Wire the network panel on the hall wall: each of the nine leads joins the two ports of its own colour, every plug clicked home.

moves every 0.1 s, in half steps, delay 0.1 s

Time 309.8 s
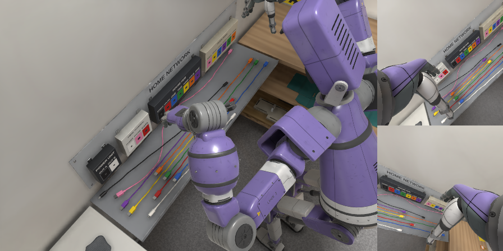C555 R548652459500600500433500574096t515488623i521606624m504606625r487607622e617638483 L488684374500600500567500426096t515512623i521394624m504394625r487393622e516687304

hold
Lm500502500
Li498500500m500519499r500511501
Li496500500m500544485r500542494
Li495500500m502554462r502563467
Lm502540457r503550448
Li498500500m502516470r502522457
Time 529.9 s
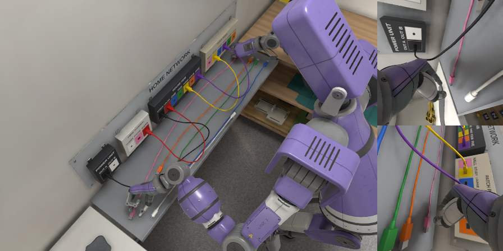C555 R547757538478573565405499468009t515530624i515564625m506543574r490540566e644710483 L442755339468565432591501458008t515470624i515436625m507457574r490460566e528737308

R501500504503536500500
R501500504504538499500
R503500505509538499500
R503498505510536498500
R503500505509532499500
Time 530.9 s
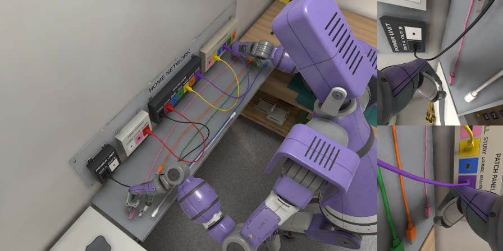C555 R551756542515566574402500519009t515530624i515564625m506543574r490540566e635727473 L441755339468565432591501458008t515470624i515436625m507457574r490460566e528737308

R506500505
hold
hold
R496506498 L496506505
R492514499501498502500 L490512510
R486520498501496502500 L484516516
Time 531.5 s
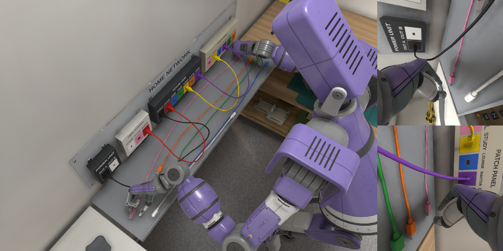C555 R552756543515566574402501519009t515530624i515564625m506543574r490540566e636727474 L441756339468565431591501458008t515470624i515436625m507457574r490460566e528737308

R486522498500494500500 L483520517
R489524498500494500500 L486524515
R494524499498496501500 L489522512
R497522500 L496522508
R499516498 L498520504
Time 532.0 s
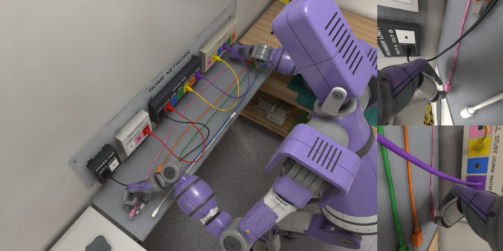C555 R549762543512566575401500515009t515530624i515564625m506543574r490540566e634728473 L438761343468565431591500458008t515470624i515436625m507457574r490460566e526738313

R500512500 L497518500
R500510500 L499512498
hold
hold
L500500500
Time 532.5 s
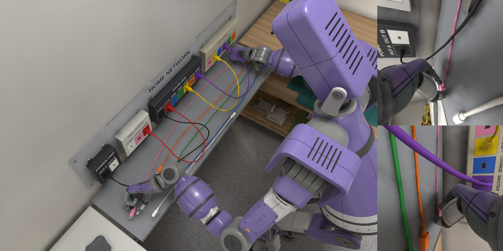C555 R549765543511566574401500515009t515530624i515564625m506543574r490540566e634729472 L437765343468565432591501458008t515470624i515436625m507457574r490460566e527739314

hold
Rt500502500i500498500 Lt500498500i500502500
Rt500504500i500495500 Lt500496500i500504500
Rt500504500 Lt500496500i500505500
Rt500504500i500495500 Lt500496500i500505500
Rt500503499i500496499 Lt501500500i500501500
Rt501509497i502490497m500500498r500500497 Lt501492498i501508498m500500499r500500499
Rt502516495i503485494m500500497 Lt501485496i502515495m500500497r500500497
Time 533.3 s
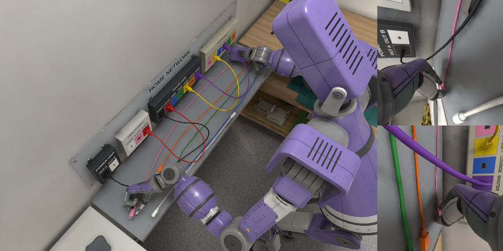C555 R549765543511566574401500515005t515533625i515561626m506543574r490540566e634729472 L437765343468565432591501458003t515467625i515440626m507457574r490460566e527739314

Rt502516494i503485494m500500497r500500497 Lt502482494i503518493
R500498500t501517494i502485494m500500497r500500497 Lt502482494m500500497r500500497
R506488501t502517494m500500497r500500497 L506490501i503518493m500500497r500500497
R508472501m500500497r500500497 L512478504m500500497
R516456501m500500497r500500497 L521466505m500500497r500500497
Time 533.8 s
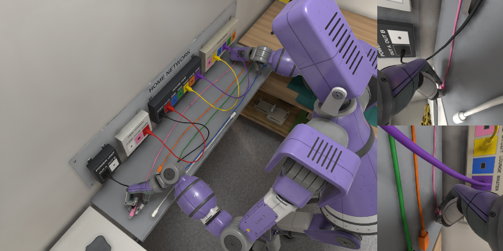C555 R549764543511566574401500515002t514534624i516558625m506544569r490541561e634729472 L438764344468565432591501458001t515465624i516442625m507457570r490459562e527739313

R521442502 L525458507
R528428502m500500497r500501497 L531450513m500500497r500499497e495494496
R530418498 L536444524
R530412486500496500500m500500497 L536444538500502500500m500500497r500499498
R523414474500490500500m500501498r500501499 L536448548500506500500
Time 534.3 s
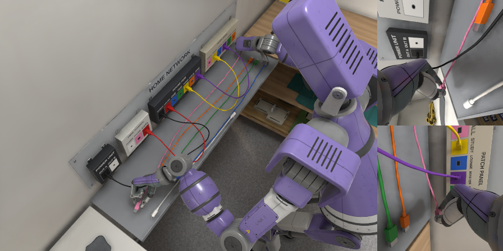C555 R555748543511566574401500515002t514534624i516558625m506544565r490541557e642721476 L445752347467565432591501458001t515465624i516442625m507456566r490459558e527738312

R508436460500478500500 L529460548500516500500m500499498r500499498
R494462453500470500500 L522474541499528498500
R486484456500468500500 L516484533499534498500
R486492463500470500500 L513488525500536500500
R486498470498474501500 L511492522500536500500
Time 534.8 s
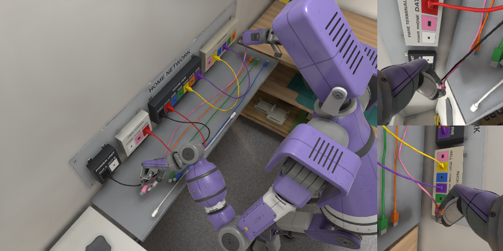C555 R556733533496565576400500495002t514534624i516558625m506545563r490542556e652709480 L451743358456565438581500442002t515465624i516442625m507455563r490457556e526738313

R488500472498476501500 L509492520500538500500
R488500472500474500500t504517494m500500499r500501500 L509492520500538500500
R488500472500474500500 L509492520500536500500
R488500472500474500500 L511492522502536499500
R486500473500474500500 L509492520502536499500
